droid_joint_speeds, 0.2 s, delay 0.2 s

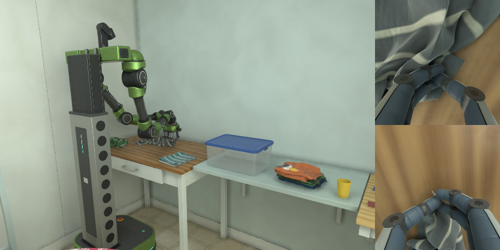R joints -18 12 94 -14 -72 -156, 570 -88 826, -7 1 -100, -99 10 7, 0, tips 0 -5 141, 12 6 144, -12 6 144. L joints -16 28 65 -15 -65 -151, 654 74 796, -14 -3 -99, 97 17 -14, 0, tips 0 0 143, 12 1 145, -12 0 145. Torso joints 618. Base. Camera -1029 -1525 1400, 76 62 -20, 62 -78 -2

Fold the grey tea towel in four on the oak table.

[-0.05, 0.05, -0.07, -0.02, 0.00, 0.03, 1.00, 0.000, 0.000, 0.000, 0.000, 0.000, 0.000, 0.000, 0.000, 0.000, 0.06, -0.03, 0.05, 0.02, -0.02, -0.01, 1.00, 0.000, 0.000, 0.000, 0.000, 0.000, 0.000, 0.000, 0.000, 0.000, 0.000, -0.003, -0.014, -0.05]
